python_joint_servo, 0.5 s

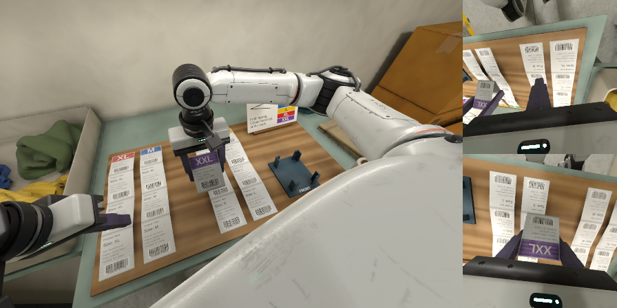R joints 77 38 -76 112 83 -99 86, 411 -140 97, 1 1 -100, 23 97 1, 78. L joints 92 50 -96 132 76 -65 75, 386 86 111, 24 -33 -91, 22 93 -28, 0. Torso joints 337. Camera 135 -43 503, 55 -36 -76, -55 -83 0
right.servo_j([1.347, 0.667, -1.326, 1.959, 1.443, -1.726, 1.495])
right.gripper.move(0.078)
left.servo_j([1.612, 0.869, -1.671, 2.310, 1.327, -1.139, 1.306])
left.gripper.move(0.000)
torso.move(0.337)

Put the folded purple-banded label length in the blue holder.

right.servo_j([1.325, 1.088, -1.283, 2.193, 1.519, -1.695, 1.313])
right.gripper.move(0.075)
left.servo_j([1.614, 0.869, -1.671, 2.310, 1.329, -1.140, 1.306])
